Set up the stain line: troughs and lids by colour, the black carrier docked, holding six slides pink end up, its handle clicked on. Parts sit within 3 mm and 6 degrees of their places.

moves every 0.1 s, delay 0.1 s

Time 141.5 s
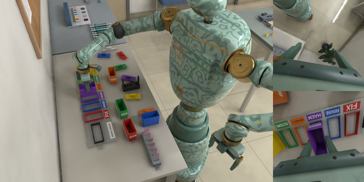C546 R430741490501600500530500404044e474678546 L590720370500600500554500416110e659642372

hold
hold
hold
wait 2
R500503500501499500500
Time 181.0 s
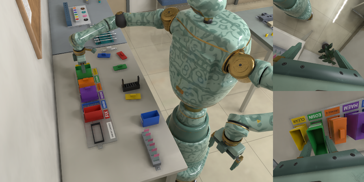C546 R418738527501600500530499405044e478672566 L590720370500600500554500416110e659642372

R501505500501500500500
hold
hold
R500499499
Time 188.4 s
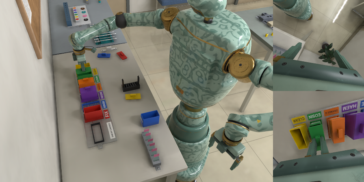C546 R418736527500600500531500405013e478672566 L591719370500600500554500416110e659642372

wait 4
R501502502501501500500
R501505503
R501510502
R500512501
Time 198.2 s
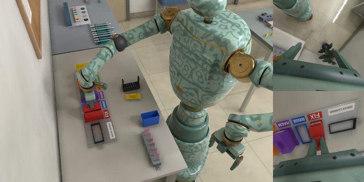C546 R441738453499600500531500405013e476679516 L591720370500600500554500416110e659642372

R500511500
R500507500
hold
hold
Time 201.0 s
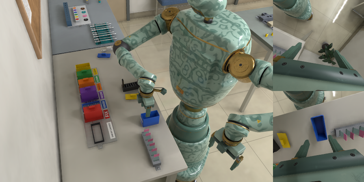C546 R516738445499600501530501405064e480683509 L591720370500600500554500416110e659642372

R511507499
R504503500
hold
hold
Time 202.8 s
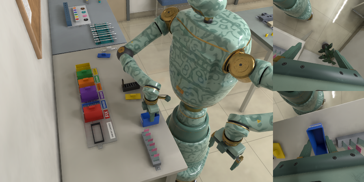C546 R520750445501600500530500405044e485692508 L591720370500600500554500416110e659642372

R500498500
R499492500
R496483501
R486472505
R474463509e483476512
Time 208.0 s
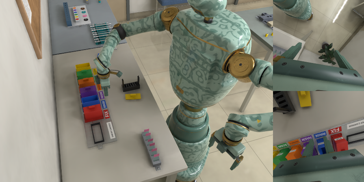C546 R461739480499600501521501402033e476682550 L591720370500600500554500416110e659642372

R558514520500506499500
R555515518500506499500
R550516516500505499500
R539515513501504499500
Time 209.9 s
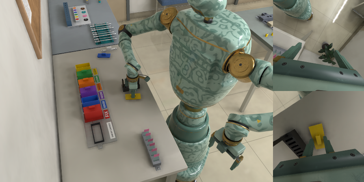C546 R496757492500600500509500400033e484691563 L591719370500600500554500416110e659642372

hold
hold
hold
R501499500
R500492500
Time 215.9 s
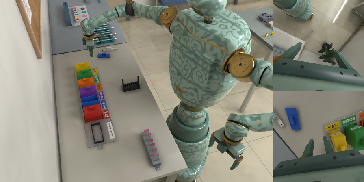C546 R427739571499600501515501401032e492666590 L591719370500600500554500416110e659642372

R529519550500509500500
R526520545500508499500
R522519537500507499500
R514516524500505500500
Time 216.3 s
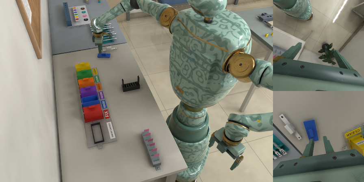C546 R437746589500600501504501400032e500658598 L591719370500600500554500416110e659642372

R507511512
R503506504
hold
hold
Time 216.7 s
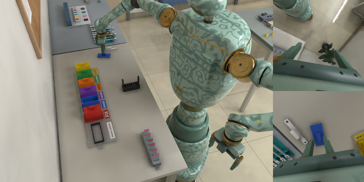C546 R441751596500600500499500400032e502657599 L591719370500600500554500416110e659642372

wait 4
R500506500
R499513500499500499500
R500517500
R500515500
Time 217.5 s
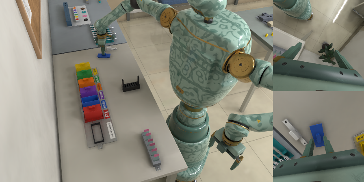C546 R441754596500600500499500400032e501659598 L591720370500600500554500416110e659642372

R500509500
R500503499500500500477
hold
hold
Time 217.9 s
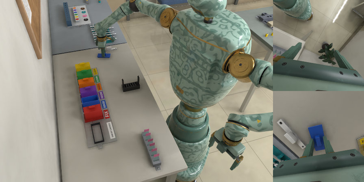C546 R441758595501600500499500400018e500662597 L591719370500600500554500416110e659642372

hold
R500498500
R500491500
R500482498
R500469490500499500500
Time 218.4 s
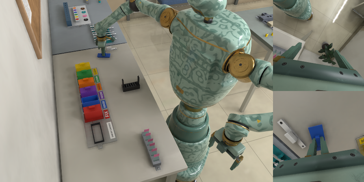C546 R441757595501600500499500400013e500661597 L590719370500600500554500416110e659642372

R500459479500498500500
R499458463500497500500
R498465450500497500500
R497476440500496499500
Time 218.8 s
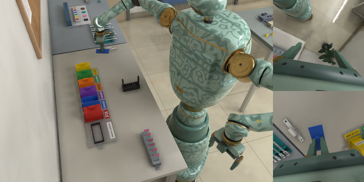C546 R440744589500600500501500400013e503653600 L591719370500600500554500416110e659642372

R496485436499495499500
R496490435499495500500
R497492436500495500500
R497493435500496500500e477525476
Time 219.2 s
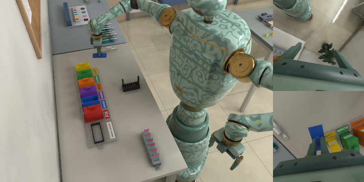C546 R439734561501600500508500400013e498659596 L590720370500600500554500416110e659642372

R497493435500496500500e475523471
R497492434499495500500e474520467
R497493435499495500500
R497493435500495500500
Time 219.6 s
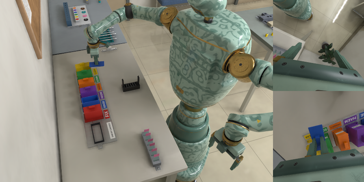C546 R438731534501600500515500401013e488669585 L590720370500600500554500416110e659642372

R498493435500495500500
R497493435500495500500
R497493435500496500500
R497496435500496501500
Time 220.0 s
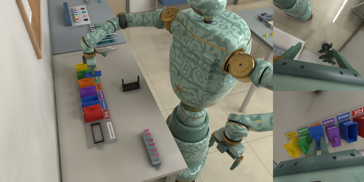C546 R437729506501600501522500402013e478675565 L590719370500600500554500416110e659642372

R498500436499495501500
R498509442499495501500
R498517451500496501500
R499520469
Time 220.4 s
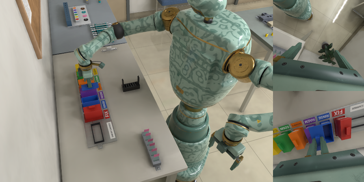C546 R436729480501600501528500404013e473677541 L591720370500600500554500416110e659642372

R499518487
R500512498499500500500
R500504501
hold
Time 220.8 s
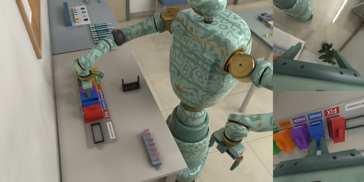C546 R435736471500600501530501405013e474680532 L590720370500600500554500416110e659642372

hold
hold
hold
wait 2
R501502500500500501500
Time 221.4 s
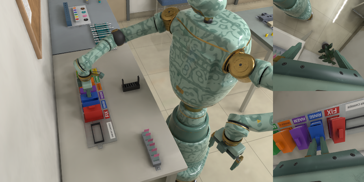C546 R435736471500600500530500405013e474681532 L591720370500600500554500416110e659642372

R501505501500499501500
R501510501
R500513501499500501500
R500511500
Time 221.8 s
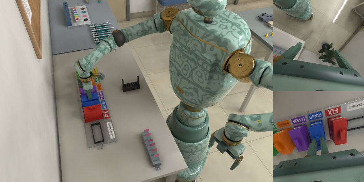C546 R435739472499600500531501405013e474682532 L591720370500600500554500416110e659642372

R500508500
hold
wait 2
R500500500
hold
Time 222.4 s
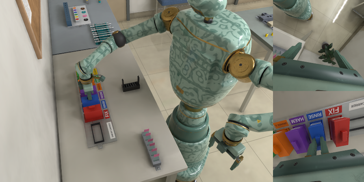C546 R435742472499600500530500405013e475683532 L591720370500600500554500416110e659642372

hold
hold
R500500500500500500511
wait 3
R501497501
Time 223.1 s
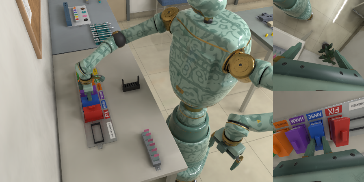C546 R435742471499600500530500405024e475683532 L590720370500600500554500416110e659642372

R501492501
R500484504
R498474512
R496466524
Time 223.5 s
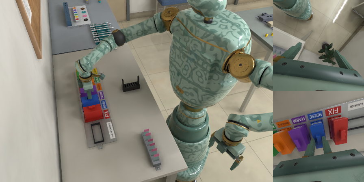C546 R435737472499600500530500405024e474682533 L590720370500600500554500416110e659642372

R495463536500500499500
R494465543
R493471543501500498500
R494480537
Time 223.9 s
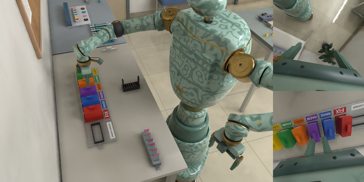C546 R433723487499600500530500405024e473675546 L590719370500600500554500416110e659642372

R496491525
R498499514
R499502506
hold
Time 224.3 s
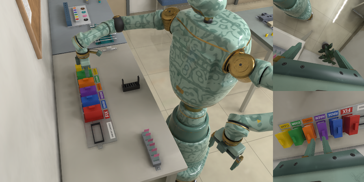C546 R431720497500600500531500405024e474672554 L591720370500600500554500416110e659642372

hold
hold
B501495492
B504486477
R499500502 B507474458
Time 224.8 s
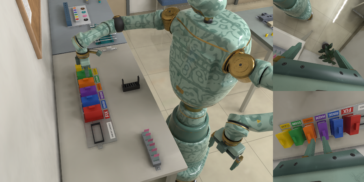C546 R431720498500600501530501405024e474672555 L590720370500600500553500415110e657642372

B509466445
B510462438
B510463440
B508468449
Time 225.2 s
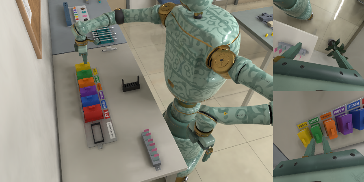C546 R423720531501600501515501401024e474672581 L562719381500600500540500408110e630642373

B505478465
B503490483
hold
hold
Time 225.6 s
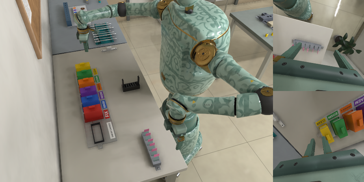C546 R421720557501600500505500400024e478672601 L542719393501600500530499405110e609642376

hold
hold
hold
hold
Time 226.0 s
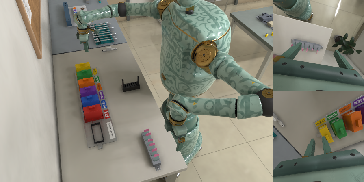C546 R422720556501600500505500400024e478672600 L543719392500600500530500405110e609642376

hold
L498495504500500500460
L493491512500500500460
L484492525500500500467
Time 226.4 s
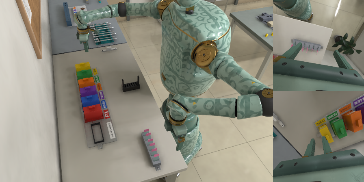C546 R422720556501600501505501400024e478672600 L543719392500600500530500405093e609642376

L476497537
L470501547
L468504552
L468506555
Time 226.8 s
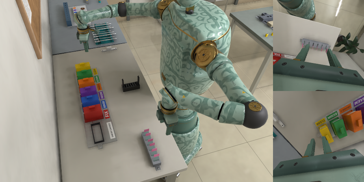C546 R422720556501600501505501400024e478672600 L535717403500600500530500405060e596657371

L470507556500500500500
L471508557
L473508557
L474508557500500500500
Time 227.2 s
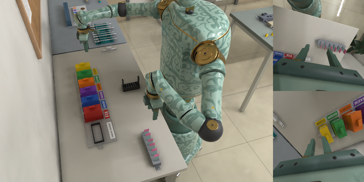C546 R422720556501600501505501400024e478672600 L520721429500600500530500405060e565678375

L476508558
L477508559e442512541
L478508559e449512546
L480508560e455511549
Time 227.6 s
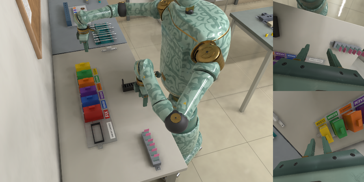C546 R422720556501600501505501400024e478672600 L509724453501600499530499405060e538684389

L481508560e461509551
L483508560e467509553
L484508560e473509555
L485509561e479509557
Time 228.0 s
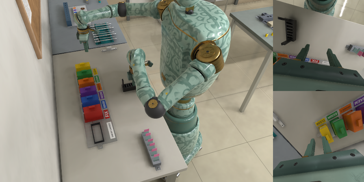C546 R422720556501600501505501400024e478672600 L500728477501600499530499405060e520688411

L487510560501500501500e485509557
L489511556e492510554
L491513549e498511549
L494513535e502511535
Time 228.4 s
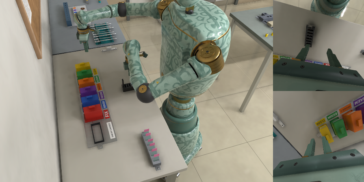C546 R422720556501600501505501400024e478672600 L494732502500600499530499405060e512690435

L497511520e504510519
L499507507e503507507
L500503502e502504501
Le501502499
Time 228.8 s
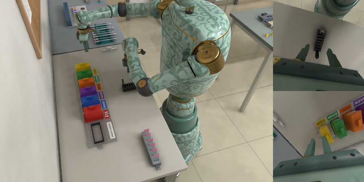C546 R422720556501600501505500400024e478672600 L492736512500600500530500405060e513694445

hold
hold
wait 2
L501506498
L501514497
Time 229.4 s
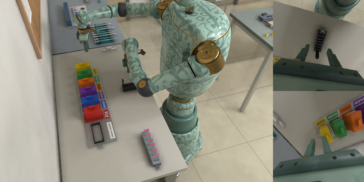C546 R422720556501600501505500400024e478672600 L492736512500600500530500405060e513694445

L501523496
L501530497e515521501
L500534498e517523503
L500533499e515520504
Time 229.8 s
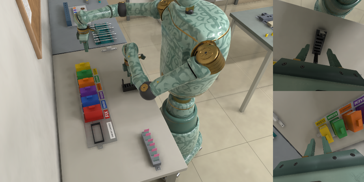C546 R422720556501600501505501400024e478672600 L492746511500600500530500405060e517700445

L501527500e511514503
L501519500e508509503
L500509500
L500502500500499500475
